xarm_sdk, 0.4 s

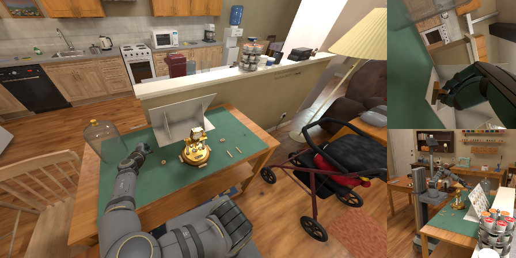R 510 195 103, 38 -43 -82, 91 1 42, 0, tips 12 31 104, 20 45 106, 5 41 104. Base. Camera 16 130 659, 68 -27 -68, -37 -93 0
arm.set_servo_cartesian([509.6, 194.7, 103.2, 152.9, 23.5, 79.2])
arm.set_gripper_position(0)
arm.move_thumb(12.2, 30.6, 104.5)
arm.move_index(19.7, 44.8, 105.8)
arm.move_middle(5.1, 41.4, 104.1)
base.move(0.0, 0.0, 0.0)

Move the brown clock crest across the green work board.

arm.set_servo_cartesian([510.6, 201.5, 60.4, 152.2, 22.8, 79.2])
arm.move_thumb(14.3, 38.8, 102.1)
arm.move_index(17.9, 37.2, 102.8)
arm.move_middle(5.0, 39.9, 103.3)
base.move(0.0, 0.2, 0.0)
